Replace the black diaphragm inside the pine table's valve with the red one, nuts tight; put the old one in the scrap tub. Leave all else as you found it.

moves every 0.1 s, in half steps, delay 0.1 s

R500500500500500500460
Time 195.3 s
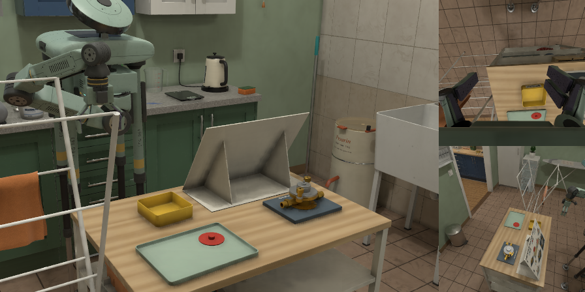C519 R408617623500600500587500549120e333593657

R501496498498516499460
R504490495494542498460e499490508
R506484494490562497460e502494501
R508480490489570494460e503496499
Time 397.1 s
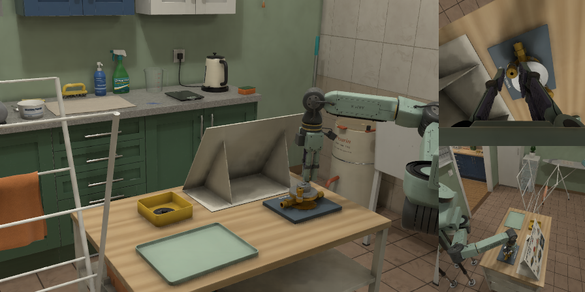C519 R576648617500600500541500409028e662597590

R500500500500380500500e499542516
R500500500500378500500
R500502500500382500500
R500500500501382498500e499504502
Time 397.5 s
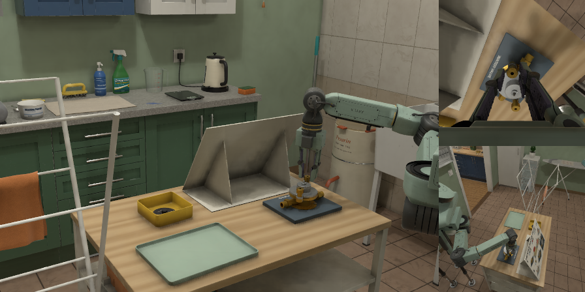C519 R576648617500600500593500464028e662604593

R500500500501382498500
R500498500500380500500e501490496
R500500500500380500500e501496498
R500498500500382500500e499506502
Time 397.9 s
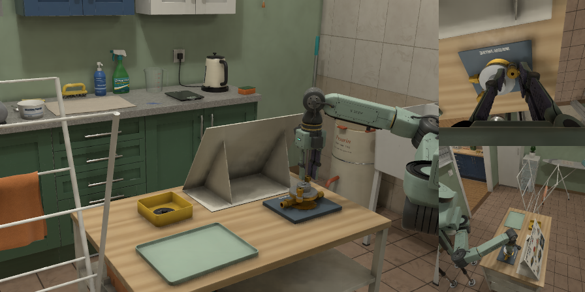C519 R576648617500600500586500550028e662605593

R500500500500380500500e501496498
R500500500500382500500
R501500498500380500500e500500500
R500500500500380500500e501494498
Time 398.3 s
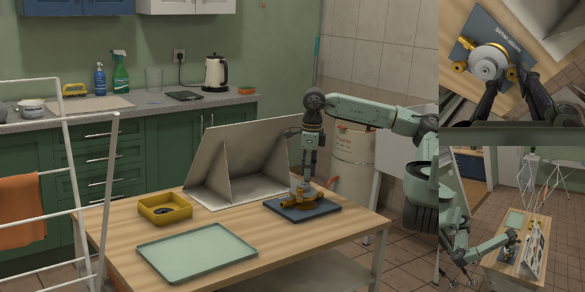C519 R576647617500600500505500600028e662605593

R500500500500382500500
R500500500500380500500e500498500
R500500500500380500500
R500498500501382498500e500500500
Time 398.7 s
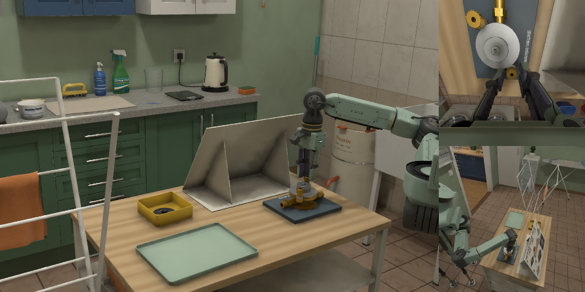C519 R576648617500600500433500574028e662605593

R500500500500380500500e499494497
R499498502500380500500
R500500500500378500500e501494498
R500500500500380500500
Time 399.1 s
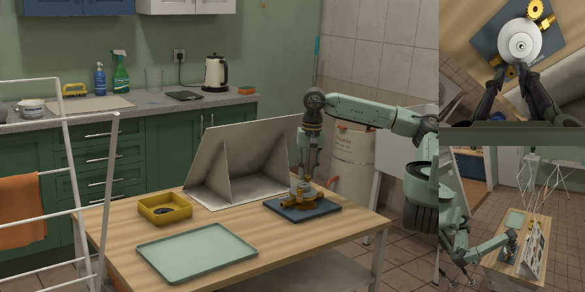C519 R576647617500600500401500484028e662605593

R500500500501406498500e499504502
R500500500500454500500
R500500500
hold
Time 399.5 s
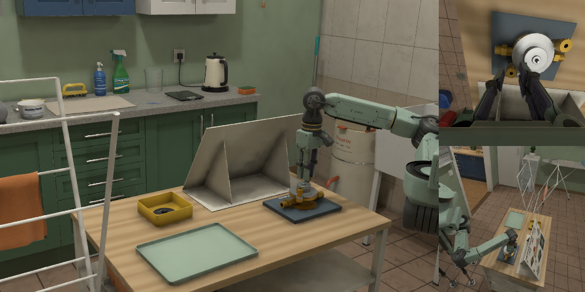C519 R576647617500600500424500435028e662606593

hold
R500500500500500500489
hold
hold
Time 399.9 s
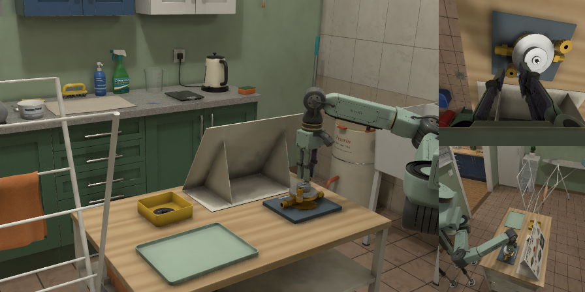C519 R576647617500600500424500435028e662606593

hold
hold
hold
R498500499500528500496
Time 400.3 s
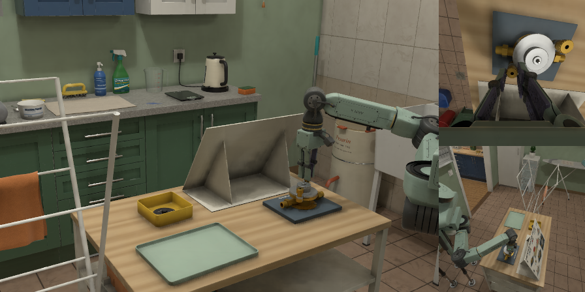C519 R577647617500600500423500436021e662606593

R498500499500574500500
R498500499500608500500
R498500499500622500500
R498500499500620500500
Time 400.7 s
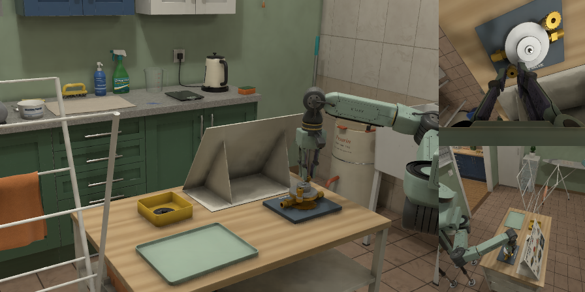C519 R577647617500600500400500498021e662601592

R498500499500622500500
R498500499502620501500e501480492
R498500499502624501500
R498500499499620502500e500502500
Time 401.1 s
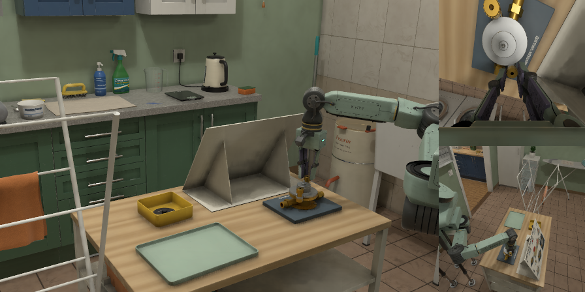C519 R577647617501600500436500577021e662595589

R497500501499624502500e502504501
R497500501501622503500e501510504
R497500501502620501500e500498500
R497500501500618500500e499504502
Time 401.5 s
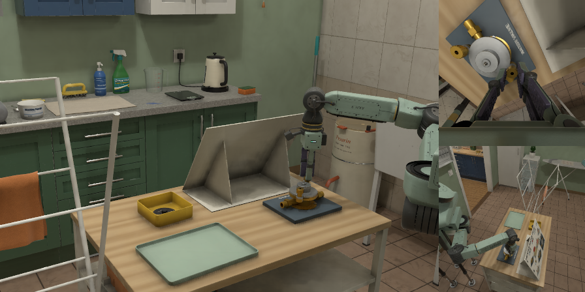C519 R577647617500600500522500597021e662596590

R497500501500618500500e500500500
R497500501502622501500e501498498
R499500502502622501500e501498498
R499500502500622500500e502502501
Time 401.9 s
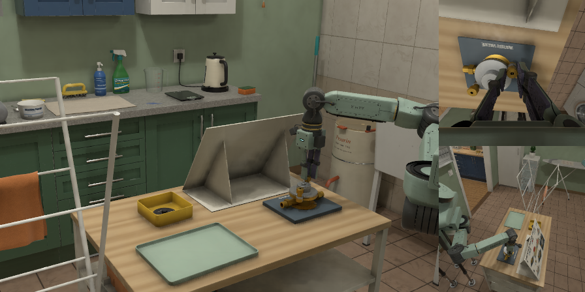C519 R577648617500600500585500553021e662596590

R499500502500620500500e500500500
R500500500502620501500e500500500
R500500500502620501500e502502501
R500500500500620500500e499504502
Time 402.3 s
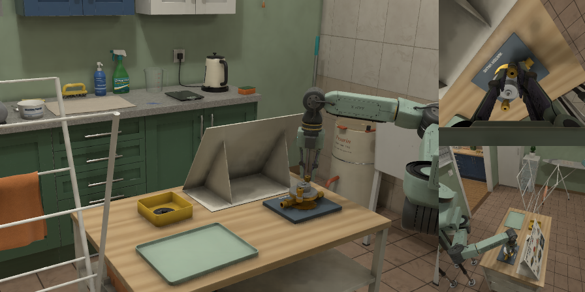C519 R577648617500600501590500457021e662596590

R500500500500620500500e499502502
R500500500500622500500
R500500500500620500500e499488496
R500500500500592500500e502506501
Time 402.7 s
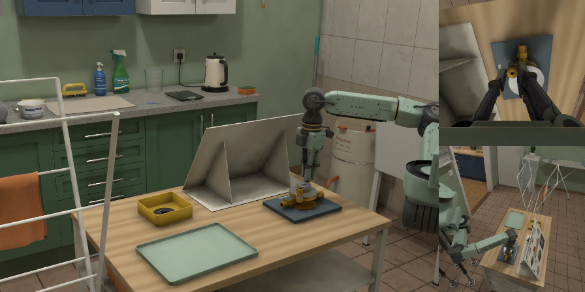C519 R577648617500600500534500406021e662595589

R500500500500546500500
hold
hold
R500500500500500500510
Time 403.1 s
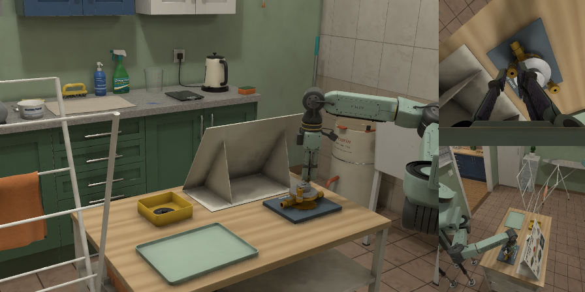C519 R577648617500600500503500400021e662595589

R500500500500500500507
hold
hold
R500500500500492500500
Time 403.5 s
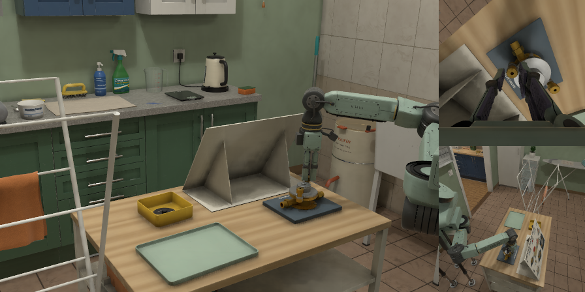C519 R577648617500600500503500400028e662595589

R500500500500450500500
R500500500500406500500
R500500500500384500500
R500500500500380500500
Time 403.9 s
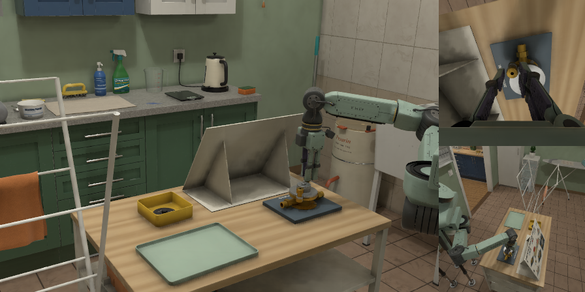C519 R577648617500600500556500417028e662600591

R500500500500378500500e497542516
R500500500500382500500e498520508
R500502500500382500500e497500501
R500500500501380498500
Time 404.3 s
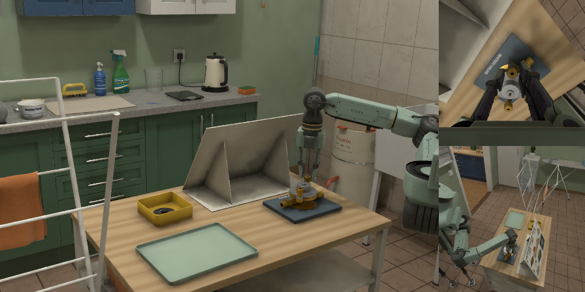C519 R577648617500600500600500493028e662605593

R500500500500378500500e498496499
R500500500500378500500
R500498500500380500500e500500500
R498500499500380500500e498496499
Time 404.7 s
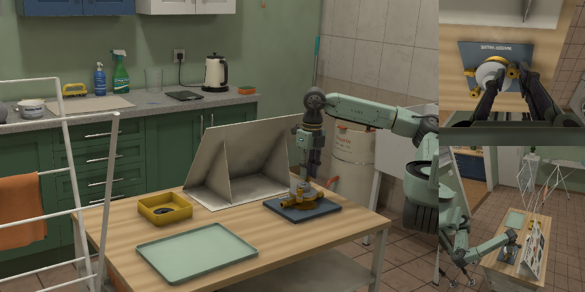C519 R577647617500600500568500573028e662605593

R500500500501378498500e500500500
R501500498500378500500e501494498
R500500500500380500500
R502500501500382500500e501496498
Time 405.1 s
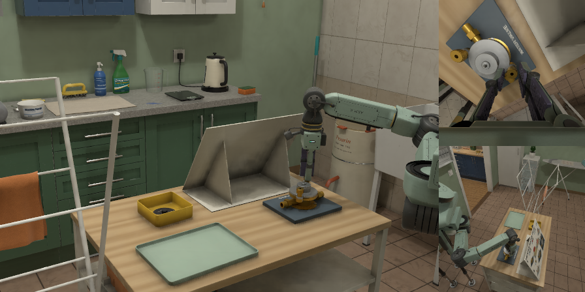C519 R577647617500600500484500599028e662605593

R500502500500380500500e501496498
R500498500500378500500
R500500500500378500500e498496499
R500502500501382498500
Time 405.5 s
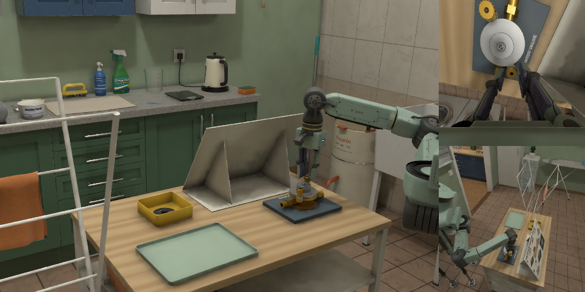C519 R577647617499600500419500558028e662606593

R500498500501380498500e497500501
R500500500500378500500e498496499
R500500500500380500500
R500500500500390500500e501496498
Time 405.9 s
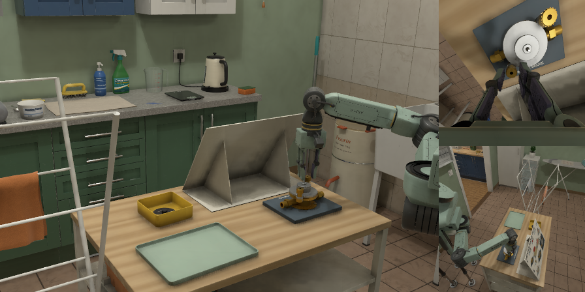C519 R577647617500600500404500473028e662605593

R500500500500430500500e502482494
hold
R500500500
hold
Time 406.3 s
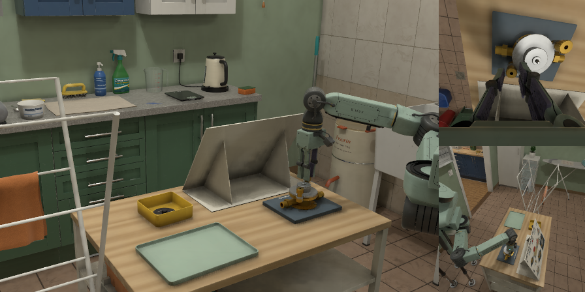C519 R577647617500600500423500436028e662603593

R500500500500500500489
hold
hold
hold
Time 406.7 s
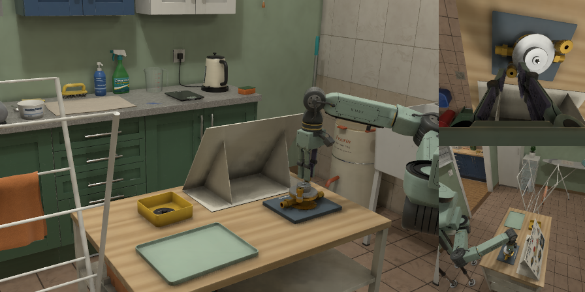C519 R577647617500600500423500436022e662604593

hold
hold
R498500499500508500500
R498500499500550500500
R498500499500594500500
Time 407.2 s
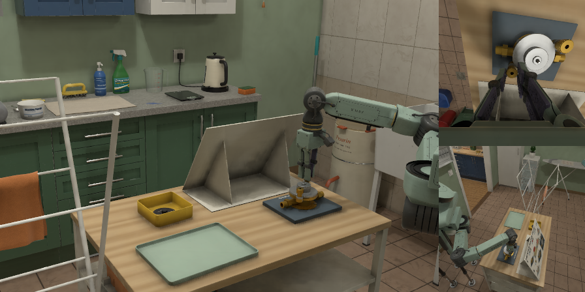C519 R577647617500600500419500441021e662602592

R500500500500616500500
R500500500500624500500e502458482
R498500499500620500500e501478490
R498500499500622500500e499490496
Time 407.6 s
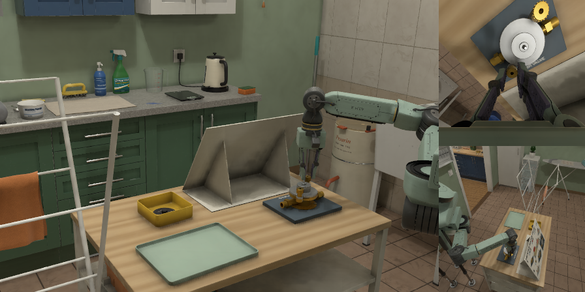C519 R577647617500600500401500510021e662597590

R498500499500620500500e501506503
R498500499502620501500e502502501
R498500499502620501500e502504501
R499500502502620501500e501498498
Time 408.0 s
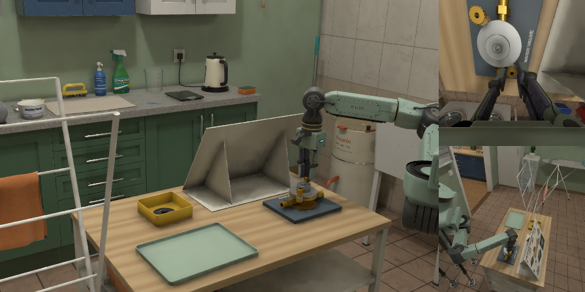C519 R577647617501600500446500584021e662596590

R499500502499620502500e501496498
R499500502499622502500e503498499
R499500502502620501500e500500500
R500500500502620501500e497502501
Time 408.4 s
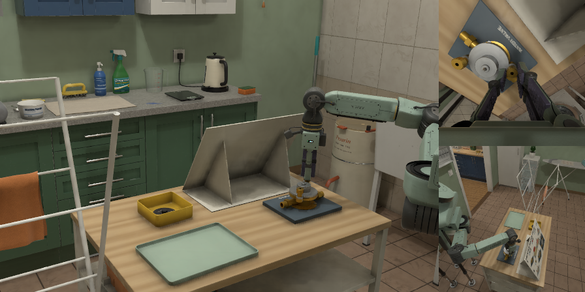C519 R577648617500600500533500594021e662596589

R500500500500620500500e499502502
R499500502500618500500e497502501
R499500502500620500500e497502501
R500500500500622500500e500502500
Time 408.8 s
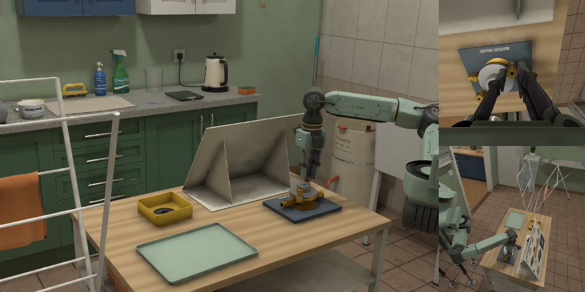C519 R577648617500600500594500534021e662596590

R500500500500622500500e499490497
R500500500500622500500e500498500
R500500500500620500500e500498500
R500500500500618500500e499504502
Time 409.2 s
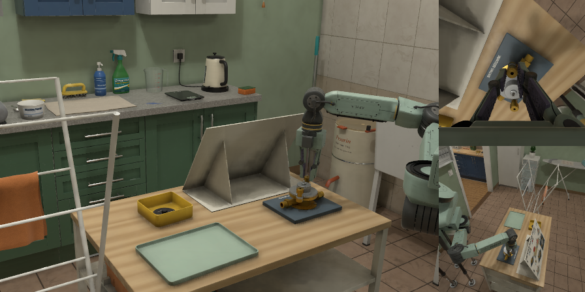C519 R577648617500600500585500447021e662596590

R500500500500622500500e499494497
R500500500500614500500e499490496
R500500500500570500500
hold
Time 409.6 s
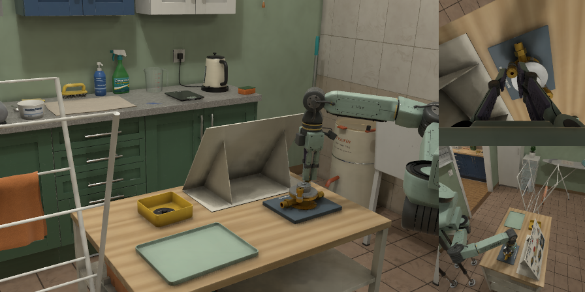C519 R577648617500600500514500401021e662595589

hold
R500500500500500500500
R500500500500500500510
R500500500500500500507
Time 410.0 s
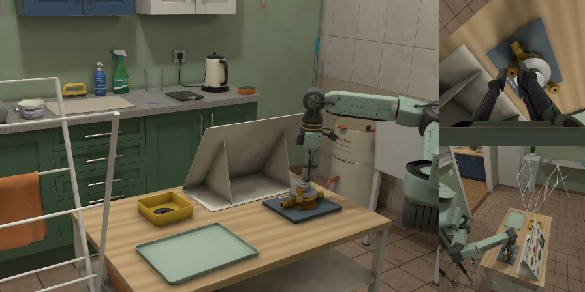C519 R577648617500600500503500400021e662594589

hold
hold
R500500500500492500500
R500500500500450500500e501522509
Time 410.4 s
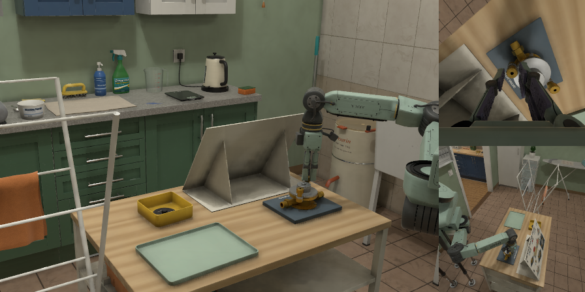C519 R577648617500600500505500400028e662594589

R500500500500406500500
R500500500500384500500
R500500500500380500500
R500500500500380500500
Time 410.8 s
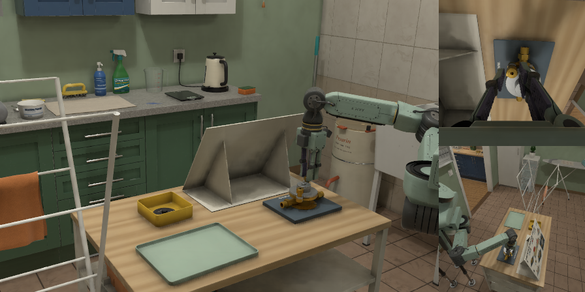C519 R577647617500600500574500433028e662602592

R500502500501380498500
R500500500501380498500e497506503
R500500500500380500500
R500500500500380500500e501496498
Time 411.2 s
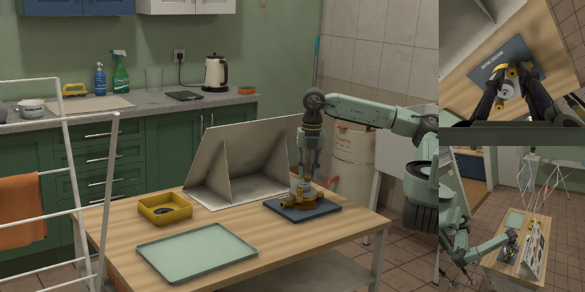C519 R577647617500600500599500516028e662605593

R500502500500380500500e501496498
R500498500500378500500
R500500500500378500500e500498500
R500500500500378500500
